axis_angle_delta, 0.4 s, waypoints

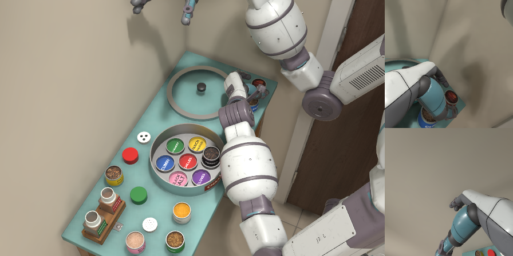R 655 -45 468, 18 98 -9, 98 -19 -12, 119, tips 21 -14 152, 30 130 154, 6 130 155. L 442 -259 55, -41 -71 -57, -86 50 0, 39, tips 22 -17 153, 22 -100 154, 8 -54 93. Camera 261 769 1248, 21 -54 -81, -93 -36 0

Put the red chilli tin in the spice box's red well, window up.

right position: 0.0 0.0 0.0
left position: -0.5 -0.8 -1.2; rotation: 0.44 -0.79 0.42 0.1; gripper: 4.0; thumb: 0.0 0.0 0.0; index: 0.0 0.0 0.0; middle: 0.0 0.0 0.0
